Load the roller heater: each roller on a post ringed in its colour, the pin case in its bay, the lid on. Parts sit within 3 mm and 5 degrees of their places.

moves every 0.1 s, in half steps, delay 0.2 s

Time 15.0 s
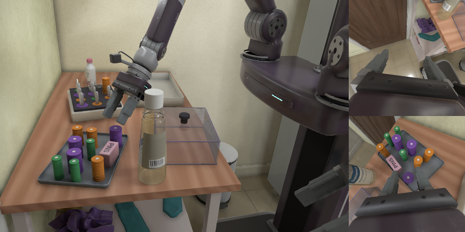C525 R466590428459576450422500563047e522485470 L558580335432573510525510596094e599471350

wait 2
R501510502
R501522502
R501530502
R501532502
R501528502
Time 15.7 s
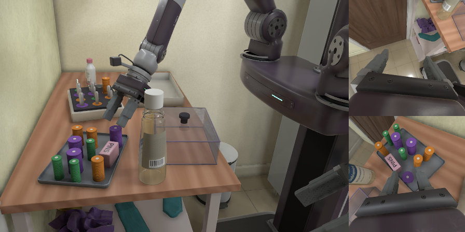C525 R466593429459576450422500563047e520488470 L558580335432573510525510596094e599471350

R503520501
R501510502
hold
hold
R503498501500500500482
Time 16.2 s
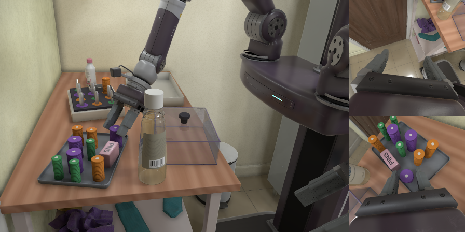C525 R466599428459576450422500563047e518492469 L558580335432573510525510596094e599471350

hold
hold
hold
R501494504500500500495
R501476504
R501452502
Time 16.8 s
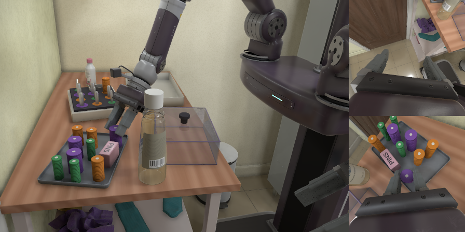C525 R466599428459576450422500563034e519492469 L558580335432573510525510596094e599471350

R501424502498502501500
R500402506498504501500
R493396524500510500500
R481406543499514498500
R467434569499516498500
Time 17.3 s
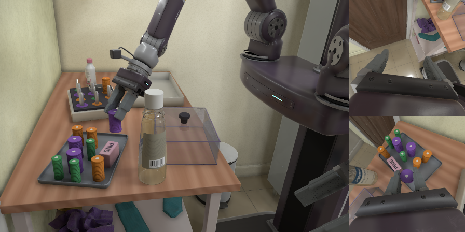C525 R466581429457576450424500565034e527476473 L558580335432573510525510596094e599471350

R455462590500518500500
R451484602500520500500
R452494604500520500500
R452498604501518502500
R450498605501518502500
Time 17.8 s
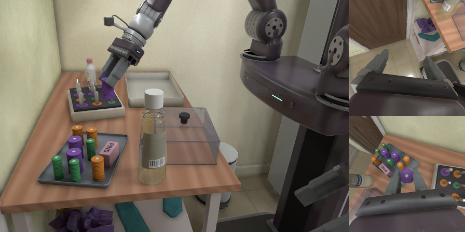C525 R455569451451576458435501576034e527470484 L558580335432573510525510596094e599471350

R450498605502520499500
R450496605500520500500
R452498604501518502500
R453498601501518502500
R455500596500518500500
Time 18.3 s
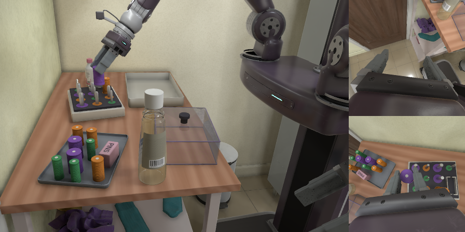C525 R442569478444576466449501586034e521474496 L558580335432573510525510596094e599471350

R460506586500516500500
R473514562503510501500
R485520535503506501500
R493516515
R498510505
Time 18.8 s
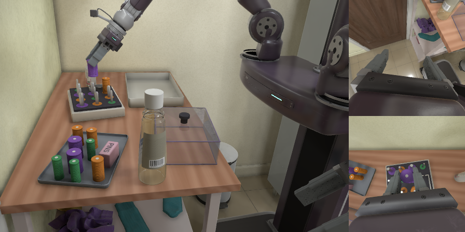C525 R432572499441576474460500592034e516480505 L558580335432573510525510596094e599471350

R503508501
hold
R503500501
hold
hold
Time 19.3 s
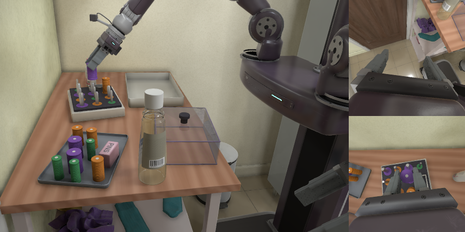C525 R431574501440576475461500592034e515481505 L558580335432573510525510596094e599471350

R498506501498500501500
R498514501
R499518503
R501518502
R503530501
R501540502
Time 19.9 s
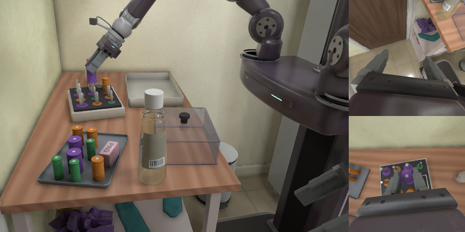C525 R431579501440576474461500592034e513484506 L558580335432573510525510596094e599471350

R501540502
R501532502
R501522502
R501514502
R501506502
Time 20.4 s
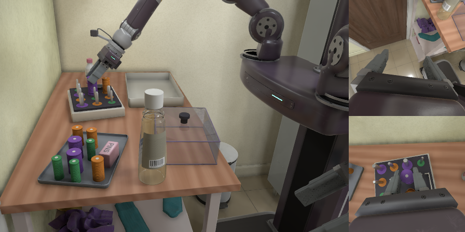C525 R431588500440576474461501592034e510491506 L558580335432573510525510596094e599471350

hold
hold
R501500502500500500510
R501496502
R502474499
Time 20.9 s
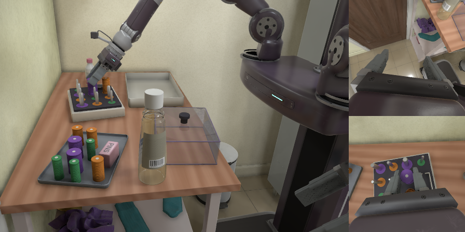C525 R431589501440576474461500592044e510491506 L558580335432573510525510596094e599471350

R504452494
R509442465500502500500
R512444430500506500500
R513464404498508501500
R515484393498506501500
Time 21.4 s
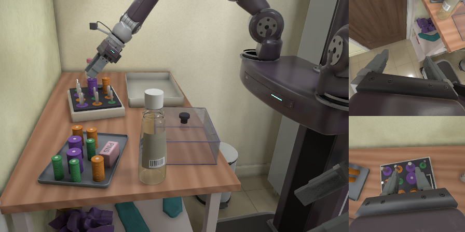C525 R432578493440576476463500593044e514482501 L558580335432573510525510596094e599471350

R517496392498506501500
R517498392499506503500
R517498392501506502500e522510435
R517498390500506500500
R517500390497506499500
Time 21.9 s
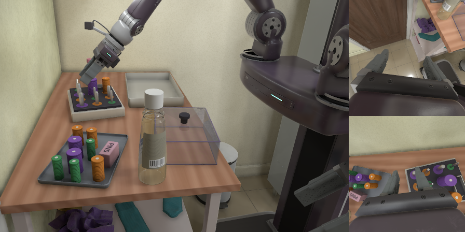C525 R436576463437575480469499595044e520482483 L558580335432573510525510596094e599471350

R518498390496506501500
R519498392498508501500e540554450 Le499500498
R520500393498508501500e522542448 Le499500496
R515504393498506501500e512540445 Le499500496
R514508395498506501500
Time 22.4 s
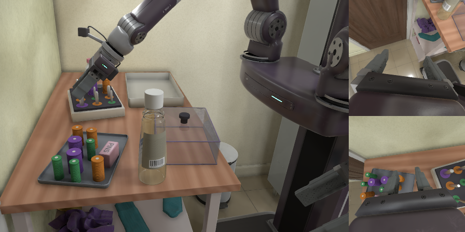C525 R440576433435575484476500597044e529494468 L558580335432573510525510596094e599471350

R514530414498506501500
R512550437499504503500
R505552466
R502544489
R500528500498500501500
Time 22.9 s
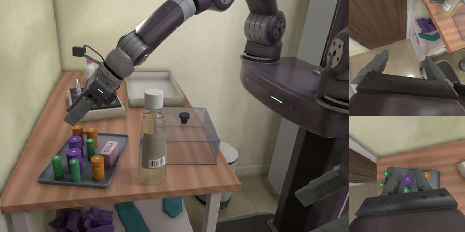C525 R443585412434574487480500598044e530508456 L558580335432573510525510596094e599471350

R501514504
R501506504500500500500
R501504502
hold
hold
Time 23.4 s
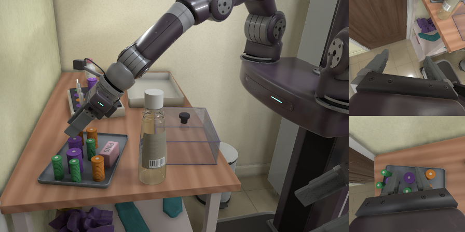C525 R443590412434574487480500598044e529512456 L558580335432573510525510596094e599471350

hold
R501510504
R500522506
R499530504
R501534502
R503528501
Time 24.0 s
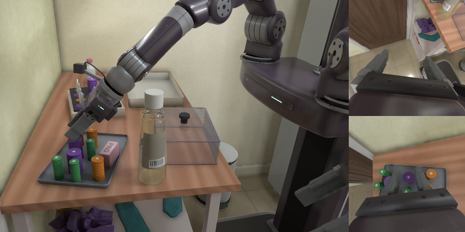C525 R442593413434574487480500598044e529515455 L558580335432573510525510596094e599471350

R503520501
R503512501
R501502502
hold
R501498502500502500485
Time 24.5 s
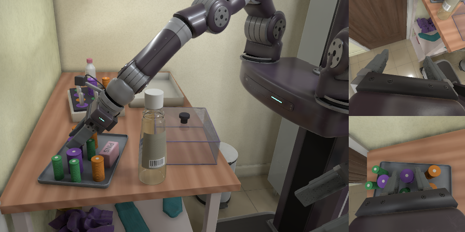C525 R443600412434574487480500598044e528519455 L558580335432573510525510596094e599471350

R501498502
hold
hold
R501494504
R501476504
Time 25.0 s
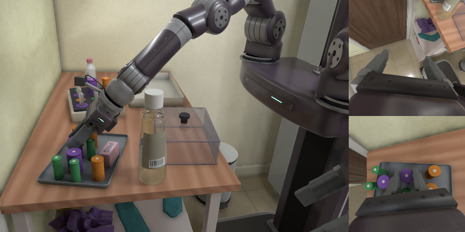C525 R442600412434574487481500598033e528519455 L558580335432573510525510596094e599471350

R503452501
R503422503500498500500
R501402508
R495396523500496500500
R491404541499494498500
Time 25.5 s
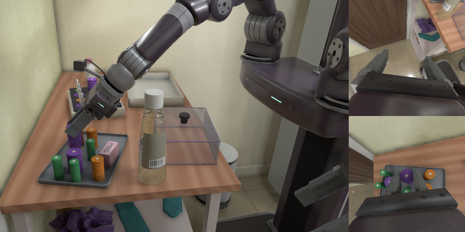C525 R442585413434574487480500598033e530507456 L558580335432573510525510596094e599471350

R483430567499494498500
R477458591500494500500
R473480603501494502500
R473492603501494502500
R476496589502496499500
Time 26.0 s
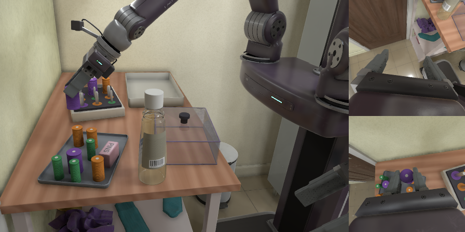C525 R437569432435574482474501597033e528489468 L558580335432573510525510596094e599471350

R481498572502496499500
R483498565
R481496568501496502500
R482496570500494500500
R483498572499494498500
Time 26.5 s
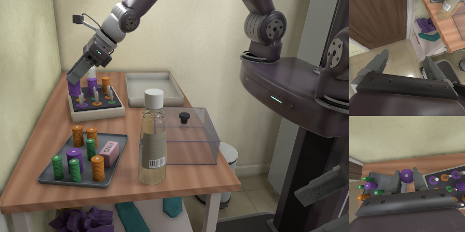C525 R432569452435574480470500595033e519479477 L558580335432573510525510596094e599471350

R478494582499494498500
R474494596500494500500
R473496605501494502500
R473496605501494502500
R474500600500494500500
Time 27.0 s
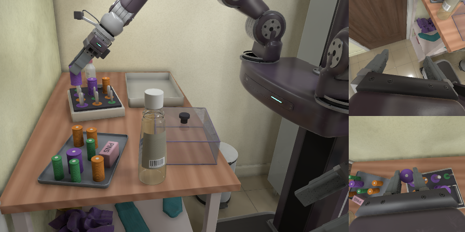C525 R426569475437574476465500594033e515480490 L558580335432573510525510596094e599471350

R475504591500494500500
R483512567
R489518542
R494516519503500501500
R499514504
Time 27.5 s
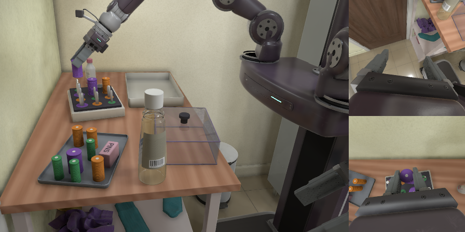C525 R420572496438574473461501592033e511486503 L558580335432573510525510596094e599471350

R502508499
hold
R503500501
hold
hold
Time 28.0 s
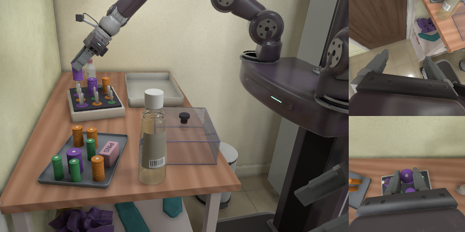C525 R420575496438574474461500592033e510488503 L558580335432573510525510596094e599471350

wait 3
R502498499
hold
hold
R502504499498500501500
R501510497
R500516500
R501522502
R501532502
